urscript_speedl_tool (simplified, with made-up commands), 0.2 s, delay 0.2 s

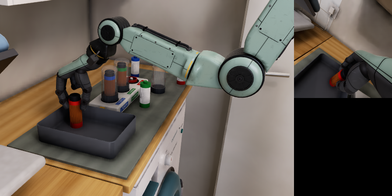R -202 385 808, -1 100 0, -93 0 36, 30, tips 19 29 149, 31 78 150, 8 77 149, -14 52 68. Camera 474, 2 41 91, 100 -4 0

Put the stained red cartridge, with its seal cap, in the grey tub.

speedl(in_tool([0.000, 0.000, 0.000, 0.00, 0.00, 0.00]), a=5)
rq_move(148)
set_thumb([0.001, -0.042, 0.000])
set_index([0.000, 0.051, 0.000])
set_middle([0.000, 0.056, 0.000])
set_ring([0.000, -0.010, 0.025])
